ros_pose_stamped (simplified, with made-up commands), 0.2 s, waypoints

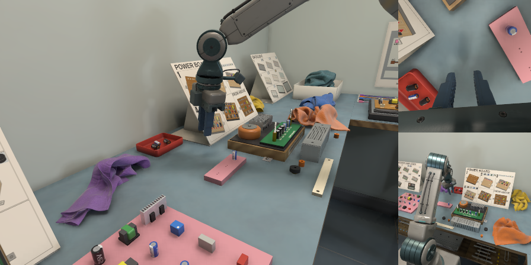R 654 163 892, 15 -3 -99, -86 49 -14, 26. Base. Camera 309 660 1105, 56 -76 -35, -81 -58 -4
pose: {position: {x: 0.6538, y: 0.1627, z: 0.8923}, orientation: {x: -0.501, y: 0.862, z: -0.049, w: 0.058}}
gripper: {position: 0.0262}
base: {forward: 0.0000, left: 0.0000, turn_left: 0.000}

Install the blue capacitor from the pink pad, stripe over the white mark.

pose: {position: {x: 0.6126, y: 0.1570, z: 0.8919}, orientation: {x: -0.633, y: 0.774, z: -0.019, w: 0.018}}
base: {forward: 0.0000, left: -0.0001, turn_left: 0.000}
